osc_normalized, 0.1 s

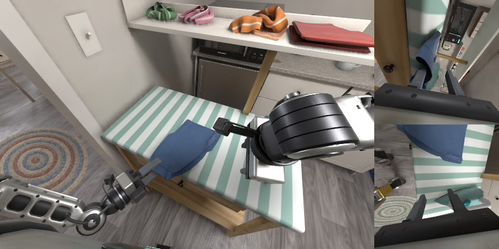R 304 -109 1037, 32 -2 -95, 94 -5 32, 54. L 307 141 903, 81 -57 -12, 12 -4 99, 46. Base. Head 9 49. Camera 117 12 1353, 65 10 -75, 15 -99 0

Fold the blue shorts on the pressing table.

[0.000, 0.000, 0.000, 0.000, 0.000, 0.000, 0.02, 0.017, -0.007, 0.001, 0.004, 0.020, 0.001, 0.21, 0.000, 0.000, 0.000, 0.000, 0.000]
